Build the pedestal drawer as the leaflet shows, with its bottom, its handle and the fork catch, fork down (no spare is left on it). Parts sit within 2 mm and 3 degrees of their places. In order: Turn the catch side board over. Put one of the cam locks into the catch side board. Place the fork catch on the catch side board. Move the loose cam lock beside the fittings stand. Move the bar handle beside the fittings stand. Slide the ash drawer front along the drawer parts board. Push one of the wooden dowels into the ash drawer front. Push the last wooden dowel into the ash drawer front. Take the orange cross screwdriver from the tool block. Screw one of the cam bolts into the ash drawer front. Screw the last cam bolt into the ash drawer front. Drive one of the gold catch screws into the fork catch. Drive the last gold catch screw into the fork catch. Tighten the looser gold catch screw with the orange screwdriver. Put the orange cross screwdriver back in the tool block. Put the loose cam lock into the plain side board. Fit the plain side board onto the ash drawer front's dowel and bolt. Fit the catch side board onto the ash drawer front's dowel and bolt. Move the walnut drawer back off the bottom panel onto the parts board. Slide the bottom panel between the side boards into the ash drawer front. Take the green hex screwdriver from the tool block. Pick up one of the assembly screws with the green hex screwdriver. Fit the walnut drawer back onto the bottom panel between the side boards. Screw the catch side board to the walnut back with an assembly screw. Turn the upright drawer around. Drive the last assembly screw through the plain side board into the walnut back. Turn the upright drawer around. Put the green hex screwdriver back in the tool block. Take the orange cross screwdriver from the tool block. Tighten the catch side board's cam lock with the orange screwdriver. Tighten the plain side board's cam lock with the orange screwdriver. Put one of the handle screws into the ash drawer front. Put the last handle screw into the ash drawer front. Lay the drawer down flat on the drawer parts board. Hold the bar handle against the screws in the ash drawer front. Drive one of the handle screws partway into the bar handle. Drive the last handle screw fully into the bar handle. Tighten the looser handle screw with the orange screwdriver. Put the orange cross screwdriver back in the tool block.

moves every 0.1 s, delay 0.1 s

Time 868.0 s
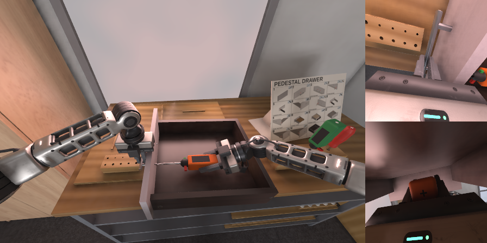C542 R516616320409541494506500400042e610567273 L464614322500600500600500506011e407566278

R499500500
R498499500
L501500500
R498498499 L502500499
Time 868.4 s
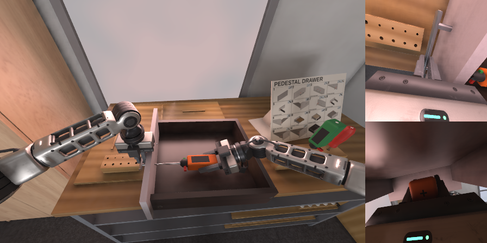C542 R516616320409540494507500400042e610567273 L464614322500600500600500506011e407566278

R497498499 L503500499500500499500
R496498498
R495497498 L504500499499501498500
R494497497 L505500499
